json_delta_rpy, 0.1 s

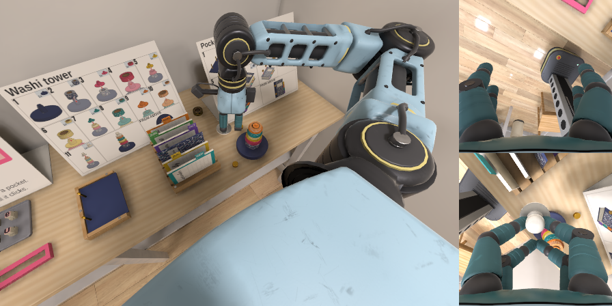R 349 -254 177, 1 1 -100, 74 -67 0, 13, tips 19 -15 130, 19 14 130, -19 7 128, -19 -4 128. L 267 433 249, -1 0 -100, 34 -94 0, 112, tips 19 66 131, 19 -66 131, -19 -66 131, -19 66 131. Base. Head -40 59. Camera 104 -44 557, 40 -33 -85, -64 -77 0

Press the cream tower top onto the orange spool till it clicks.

{"right": {"position": {"x": -6.5, "y": -20.7, "z": -3.0}, "grip": 0.00}}
